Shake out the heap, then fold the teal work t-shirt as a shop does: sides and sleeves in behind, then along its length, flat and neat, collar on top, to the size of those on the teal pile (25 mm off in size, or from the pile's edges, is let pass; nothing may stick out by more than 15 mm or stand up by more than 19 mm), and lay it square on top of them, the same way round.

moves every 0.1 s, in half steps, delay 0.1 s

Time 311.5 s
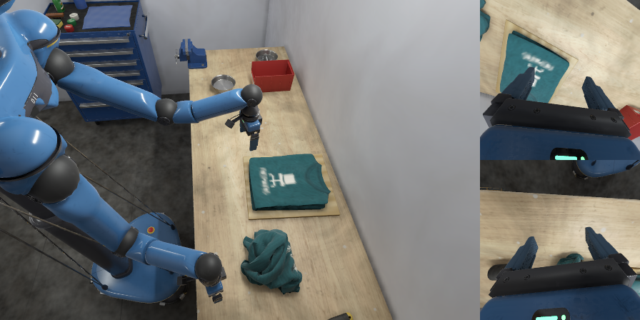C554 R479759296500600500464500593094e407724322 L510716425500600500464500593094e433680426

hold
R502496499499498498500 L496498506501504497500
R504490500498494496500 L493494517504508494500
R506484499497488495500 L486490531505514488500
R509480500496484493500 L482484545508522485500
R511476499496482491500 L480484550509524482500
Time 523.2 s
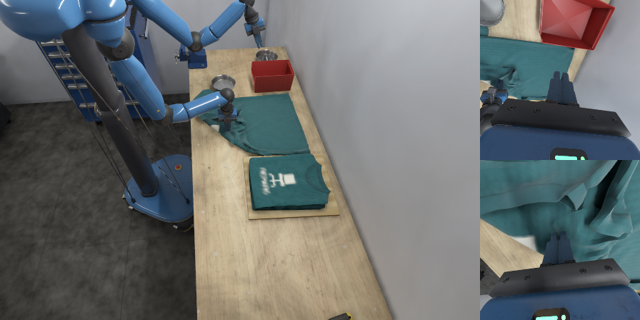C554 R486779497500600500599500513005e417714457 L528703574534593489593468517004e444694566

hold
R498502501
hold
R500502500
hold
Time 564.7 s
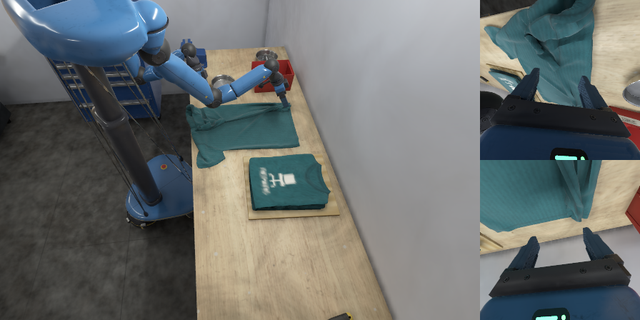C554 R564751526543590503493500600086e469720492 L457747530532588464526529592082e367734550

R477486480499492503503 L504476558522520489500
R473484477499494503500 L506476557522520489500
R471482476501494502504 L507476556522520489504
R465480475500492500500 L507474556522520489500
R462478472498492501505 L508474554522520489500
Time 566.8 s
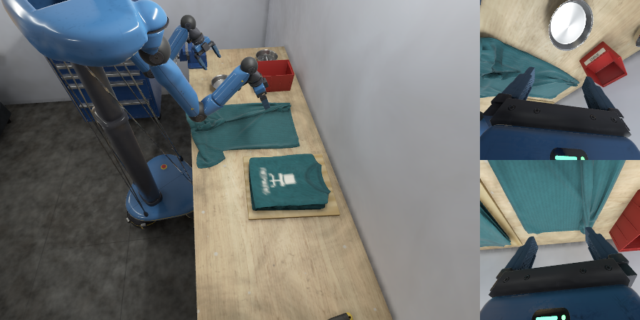C554 R533733504538592510475500597094e452730479 L464726569546589494570468564094e382729558

R500468500e500466500 L500468500e496466500
R500456500e503456501 L498454501e500458500
R499448498e507456501 L497448499e505456502
R499450498e505456502 L499452498e503458501
R500456500e503458501 L500458500e500460500
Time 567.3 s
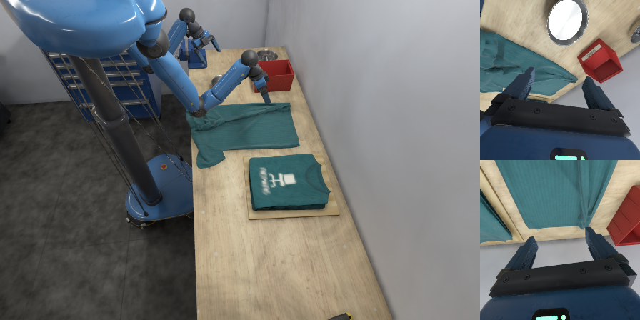C554 R533723504538592510475500597094e453722480 L464717569546588494570468564094e382721558

R500462500e500460500 L500462500e498460501
R500464500e497460499 L500464500e496462500
R498474501e492464497 L500474500e490466498
hold
hold
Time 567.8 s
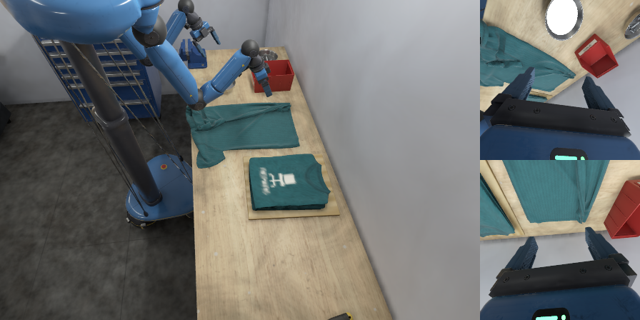C554 R533713504538592510475500597094e452711480 L465707569546588494570468564094e382710558

L500498500
hold
R502498499
B500500499
B500499492
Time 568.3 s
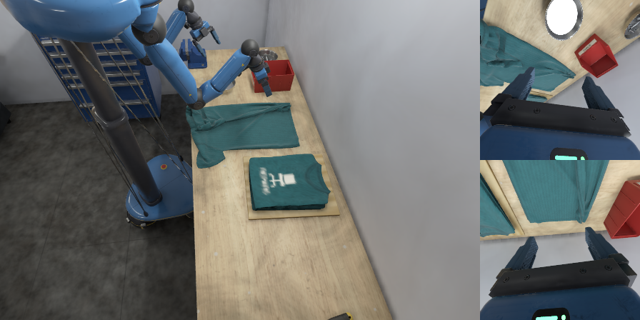C554 R533713504538592510475500597094e452711479 L465706569546589494570468564094e382710558

B499497480
B498495467
B497494456
B497493445
B496492436
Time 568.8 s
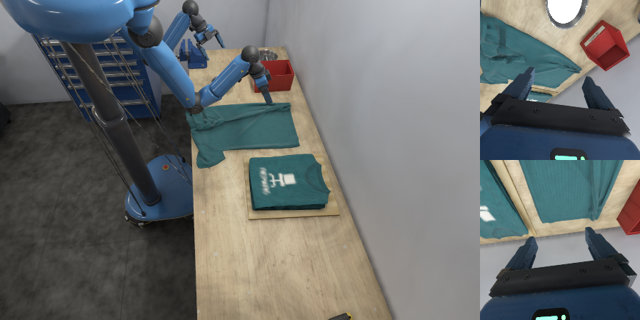C554 R533713487539592506484500599094e451711470 L472706559545588489576468557094e388710555

B496491431
B496491428
B496491426
B496491427
B496491432
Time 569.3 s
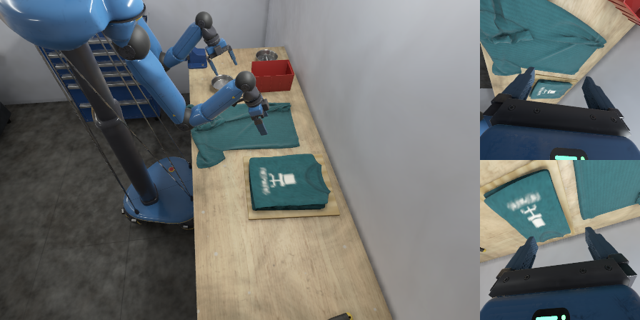C554 R526713439539592496511500599094e442711445 L486706525541589478588468535094e404710543

B496492439
B497493447
B498494457
B499496471
B499498484
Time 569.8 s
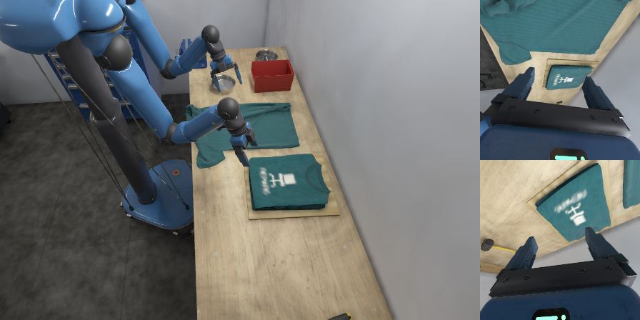C554 R511713401537592488532500595094e431711426 L490706494535589470594468515094e415710530

hold
hold
hold
hold
hold
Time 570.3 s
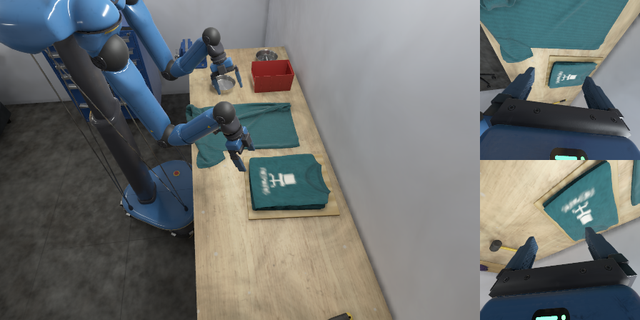C554 R509713398537592486535500594094e429711424 L491706491534589468594468512094e416710529

hold
R487506511501496502500 L489510514504498500500
R475512526501492502497 L476522532510496502497
R459518540504486503500 L464534549514496502500
R448524548504482505500 L455542562517494503500
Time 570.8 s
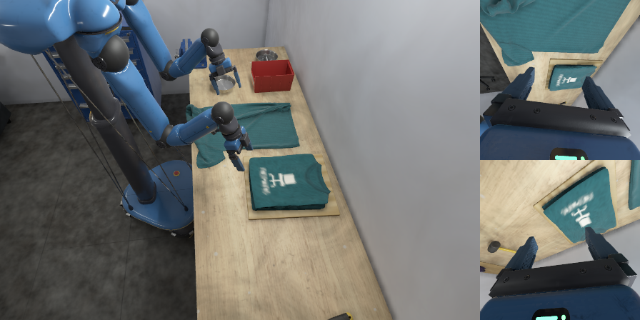C554 R506715400536592488532500595094e426712425 L488709493534590472594468512094e413711530

R445526551504482505500 L451546564519492502500
R449526550504482505496 L454542560521492501496
R453526545505480506500 L457538554521492503500
R456526542505480506500 L459536549522494505500
R458524541504482505500 L464532540521494506500
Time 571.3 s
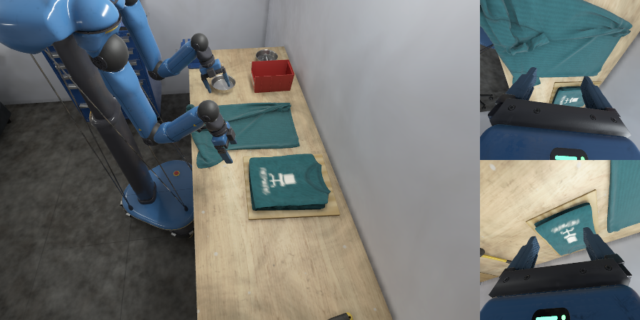C554 R492722413534594498515497599087e411715430 L476720510533594491594468513087e397715536

R461524539504488505497 L467528532518494505497
R464522535505504506500 L469526524512496505500
R465520533507522505500 L470526517503498505500
R467520532507530505500 L473524513500500504500
R467522532507532505497 L473524513500500504497
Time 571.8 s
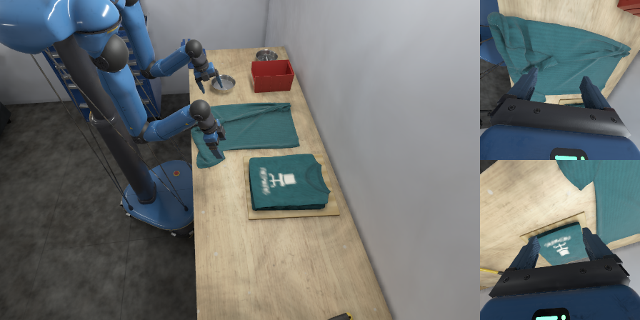C554 R482728423529596503514493599084e399716433 L467728518529596504595471513084e387716539

R466522530507532505500 L473524513499500507500
R468520529508530507500 L474524510
R470520530508530507500 L474522510500500504500
R472520529507530505500 L476522510499500507500
R471518527505530506500 L478520509
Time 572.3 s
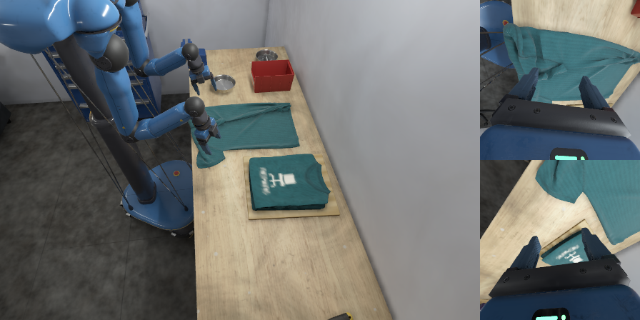C554 R472734433524597501546488588081e386715433 L459736522524597503596476513081e377716543

R472518525505530506497 L478520509500500504497
R474518524507530505500 L478518506501500506500
R476518525507532505496 L480516505499500507496
R478516524507532505500 L484514503498500505500
R481516520507530505500 L484512503500500504500
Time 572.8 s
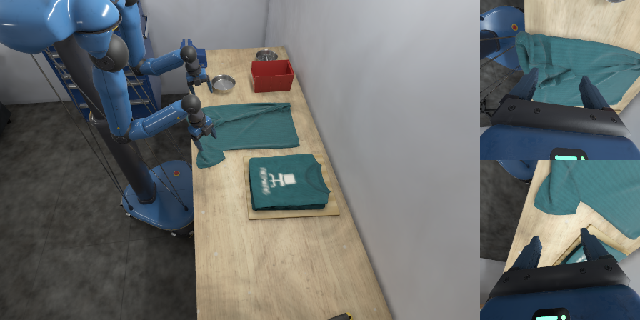C554 R465739439519598500568487572077e382714431 L453740523519598503597481513077e373715544

R483516520507530505500 L486510503500500504500
R484514517507530505500 L487510502498500505500
R486510513507524505500 L492506502
R491508509504516505500 L496504500499500503500
R496504506501508502500 L497502499
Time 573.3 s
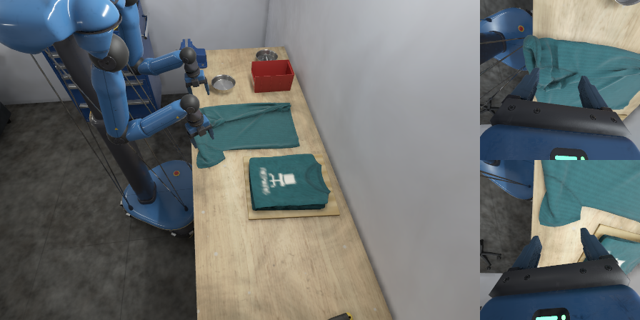C554 R461743444514599502586487550077e379714429 L450743524515599502598485513077e370715544

hold
hold
hold
R520494504498496496496 L520492504504504498496
R540490509497490495492 L541484507507510496492
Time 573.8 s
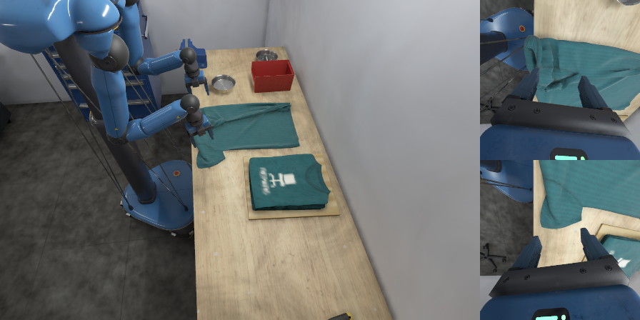C554 R461744445514599501587487547077e379714429 L450744524514599502598486513077e370715544

R562484514494484492500 L567478510510516493500
R579480517490478489488 L586474512514520491488
R586476521489476487500 L593470513515522490500
R586474521491476486496 L593468513514524489496
R581472521491478486500 L588468513514524489500
